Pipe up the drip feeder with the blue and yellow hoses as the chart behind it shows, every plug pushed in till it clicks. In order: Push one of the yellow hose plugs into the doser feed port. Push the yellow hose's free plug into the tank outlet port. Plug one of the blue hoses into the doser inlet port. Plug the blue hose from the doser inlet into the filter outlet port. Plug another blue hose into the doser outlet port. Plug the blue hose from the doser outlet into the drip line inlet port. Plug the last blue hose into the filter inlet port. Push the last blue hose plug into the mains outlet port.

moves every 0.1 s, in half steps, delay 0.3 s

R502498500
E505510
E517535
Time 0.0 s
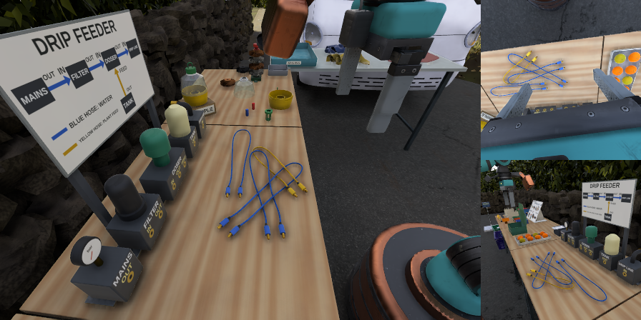C540 R545541327500600500499500400110

E533569
E549602
E560624
E562627
E554612
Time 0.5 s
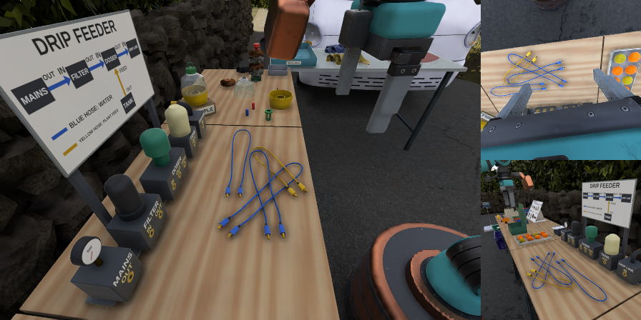C540 R544541327500600500499500400110

E539580
hold
hold
hold
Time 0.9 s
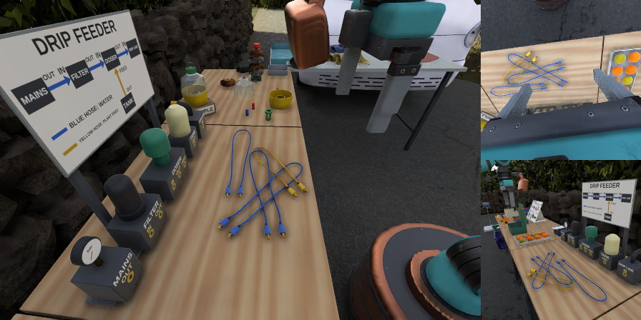C540 R545541327500600500499500400110

hold
hold
hold
R502500502500498502460
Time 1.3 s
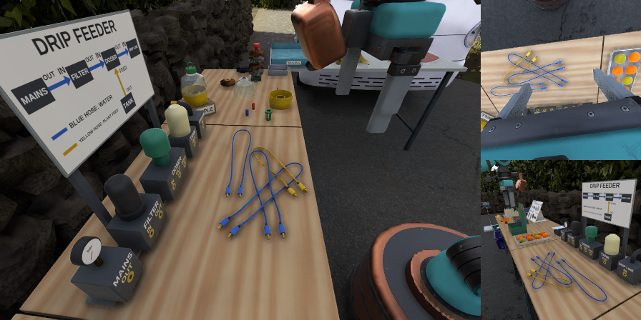C540 R545541327500600500499500400110

R500508510500492504460
R496520520500482508460
R492534532500472512460
R487544540497464516466
R486548543497460518500
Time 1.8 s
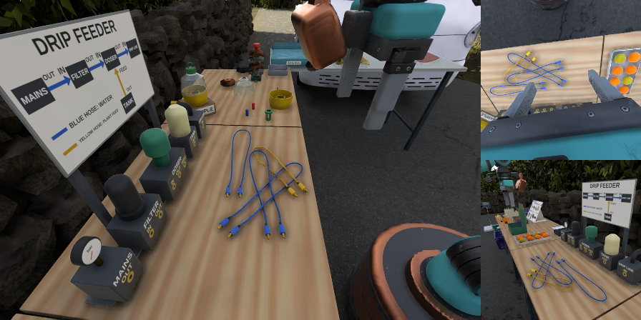C540 R544542327499600500501500400082

R486548544495460520500
R487548544496460520500
R486548544495460519500
R486550542494458519500
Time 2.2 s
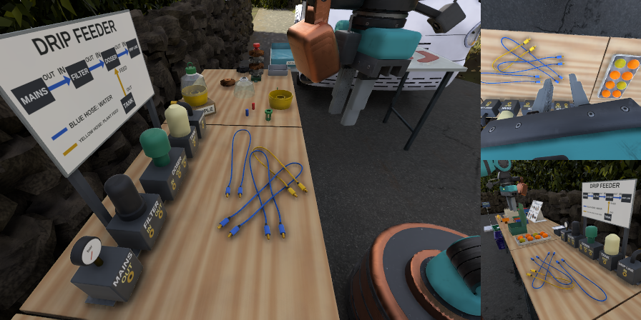C540 R542549334491600498520499402030

R488548540491458516500
R489548541490458515500
R488548541489460515500
R487548542489460517500
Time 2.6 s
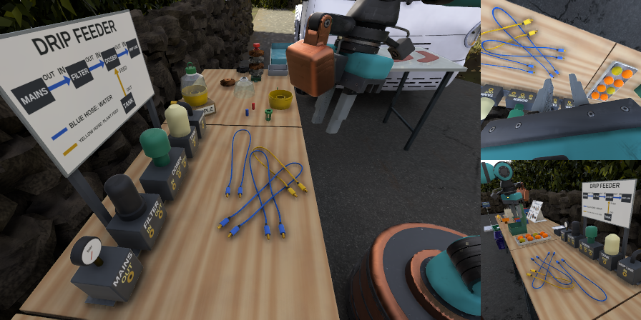C540 R539558341481598491544500410030

R490548540488460516500
R490548539488460514500
R492550540486458511500
R491548541485458511500
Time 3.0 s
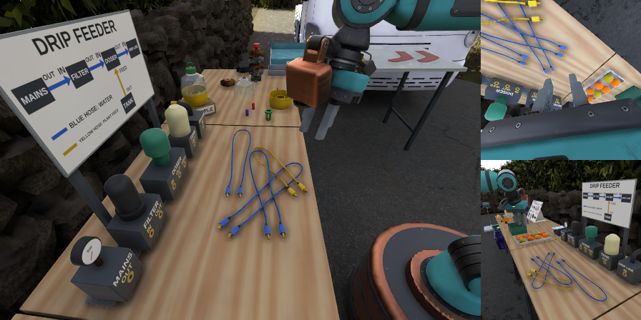C540 R537566348477595480563500422030

R491548540485458510500
R491548540484460509500
R493548539484460507500
R493548539483460506500
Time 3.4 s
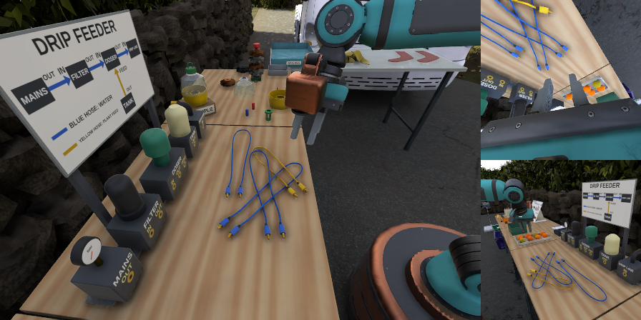C540 R535576356476590465583500444030

R495546539483458505500
R495546538482458504500
R495548539482458503500
R497548540482460502500
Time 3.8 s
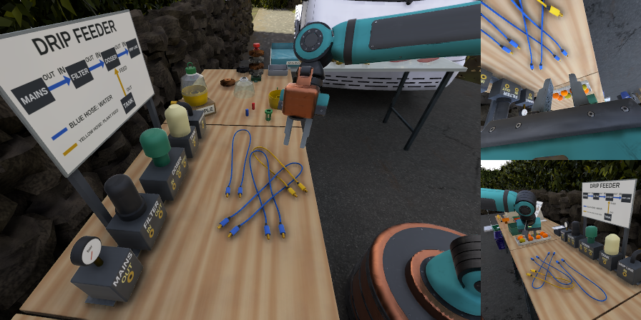C540 R533585363482585450594500466030

R496548539482460501500
R499548534482460500500
R501554530482458499500
R505558520482458497500
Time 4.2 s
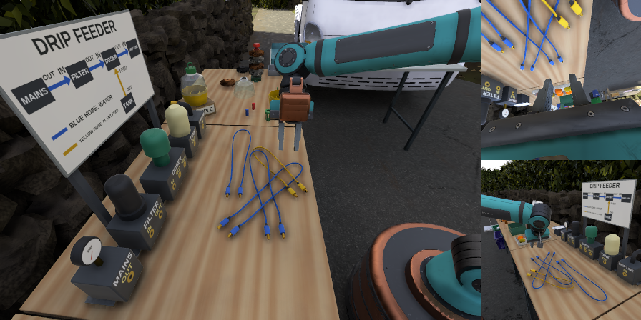C540 R532594371494578438600500491030

R509562511482458496500
R515570496483460495500
R518576484483460494500
R519570478485466494500
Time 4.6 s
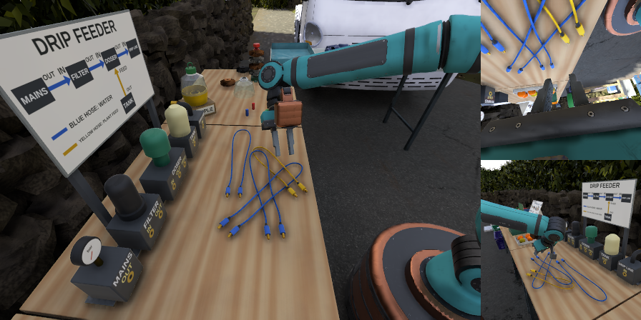C540 R531604377511571430599500516030

R517554483489474494500
R511528489494484498500
hold
R502500496500498500500
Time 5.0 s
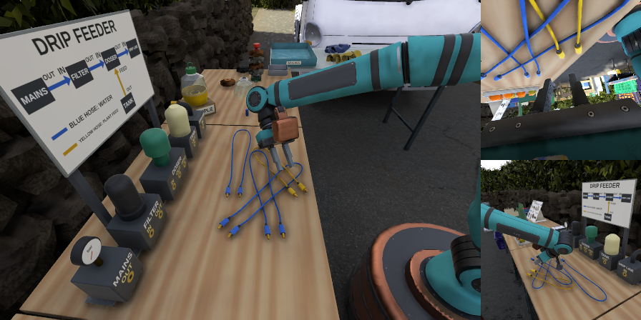C540 R534617375530563428592500539030

hold
hold
hold
hold
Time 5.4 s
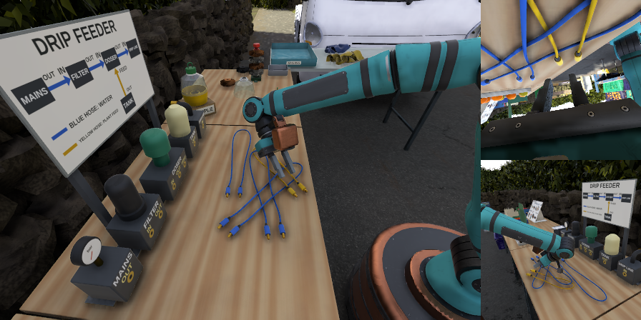C540 R535621374536560429589501546030

R504496497
hold
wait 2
R501496498
hold
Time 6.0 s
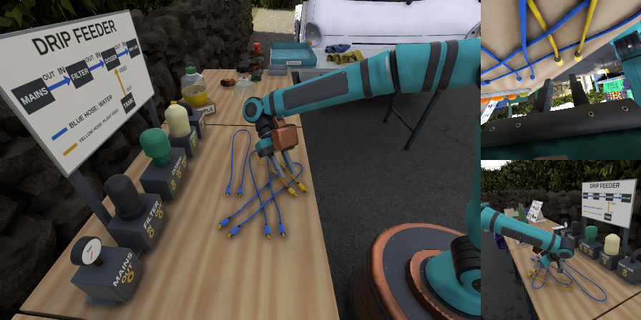C540 R535621374536560429589500545030

R503498495
R510512485
R516528472500498500500
R520546465
R520554465
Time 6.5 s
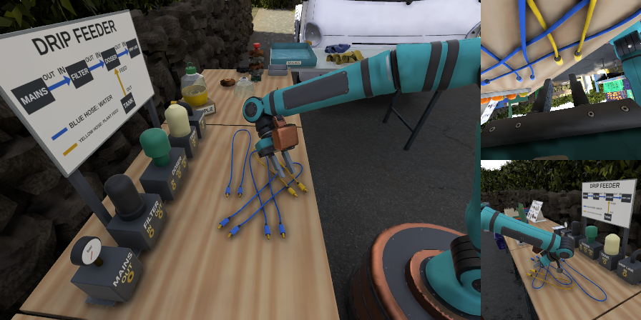C540 R535621374536560429589500545030

R513548475
R507532486
R503514495
hold
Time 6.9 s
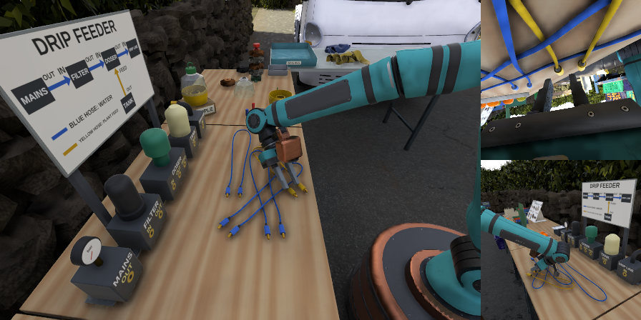C540 R538629368537560429589500546030

hold
R501498498500500500470
hold
hold
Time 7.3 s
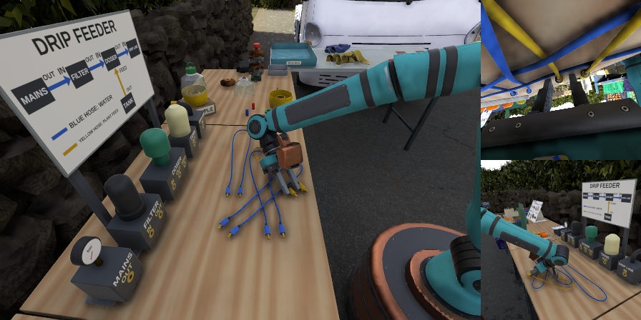C540 R539632367537560429589500546030

hold
hold
hold
R501478498502506501500
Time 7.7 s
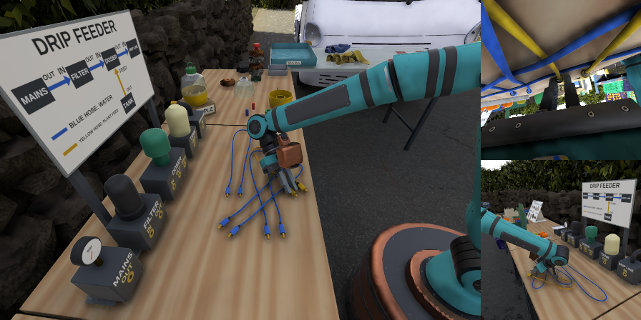C540 R539632367537560429589500546013

R499456497502514501500
R495424497502526501500
R486410498500534500500
R473418501500540500500
R461440507497544501500
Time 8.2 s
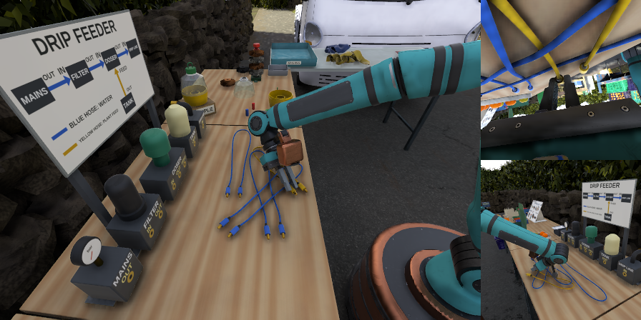C540 R538628367533560428591500542013

R451464510498546501500
R446480512498546502500
R443490513500546500500
R443496513502546500500
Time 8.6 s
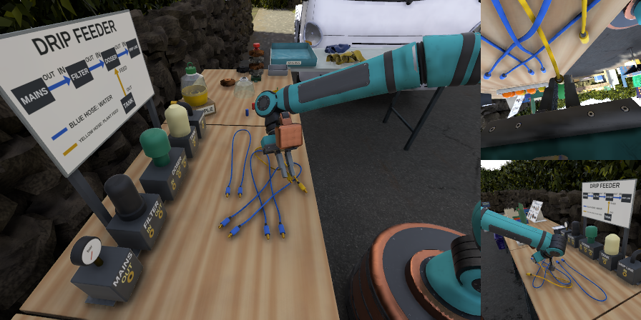C540 R533615368515560422598500519013

R442500513502546500500
R441500515502544502500
R439500516500544502500
R440500518500546502500
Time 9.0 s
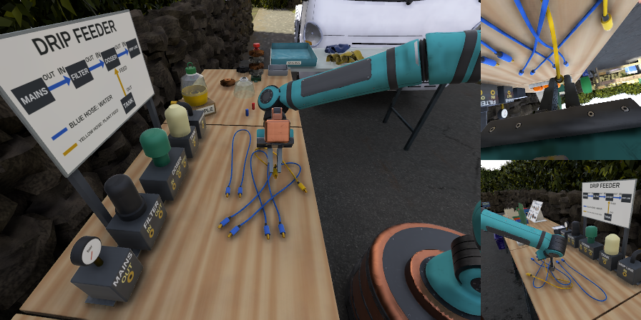C540 R523614370493560420600499491013

R441500518501546502500
R441500520503546501500
R441500519503546501500
R440500519501546502500
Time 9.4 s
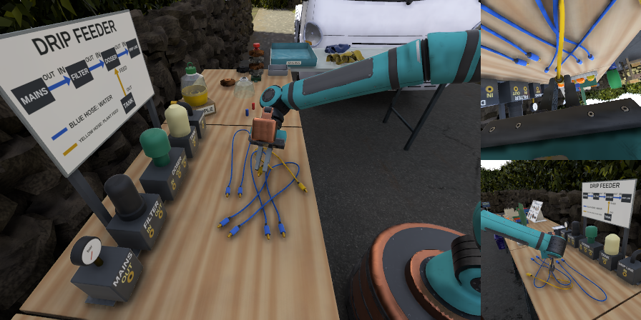C540 R512614374472560425593499464013

R441500519501546502500
R443500520501546502500
R444500519501546502500
R444500522501546501500
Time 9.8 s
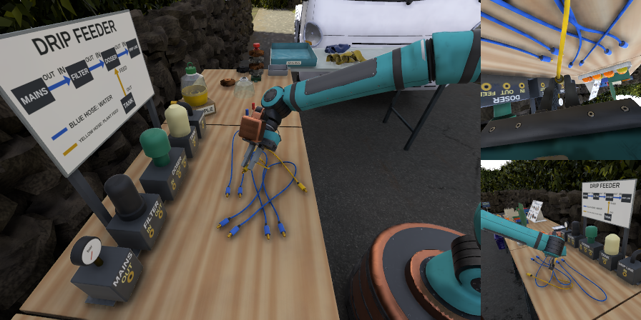C540 R501615377452560436580500440013

R443500523501544501500
R443500523502544501500
R443498521502546501500
R445498520502546501500
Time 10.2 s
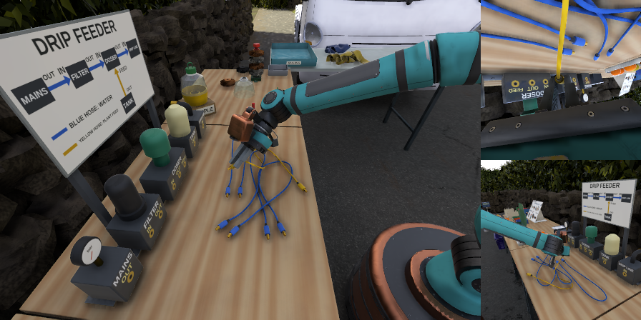C540 R491615381437560451561499420013

R446498521502546501500
R447500522502546501500
R444504525503546499500
R444508524502546501500
